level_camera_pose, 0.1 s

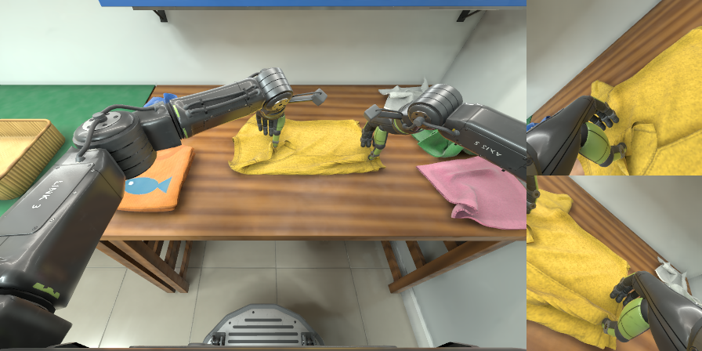R 297 453 452, -3 100 -7, -1 7 100, 37, tips 15 21 124, 21 73 125, 4 73 125, -13 72 121, -28 75 109. L 34 451 500, 0 100 -10, 0 -10 -100, 36, tips 15 -21 124, 21 -73 126, 4 -72 125, -13 -73 122, -28 -75 109. Base. Head 0 52. Camera 487, 0 78 62, 100 0 0
R574613363497600493499507600037t500500500i500500500m500500500r500500500l500500500 L509613375500600490500490400036t500500500i500500500m500500500r500500500l500500500 B500500500 E500500

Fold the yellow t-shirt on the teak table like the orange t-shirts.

R574613366499600502499498600037 L509613379500600500500500400036r500500499 E501500
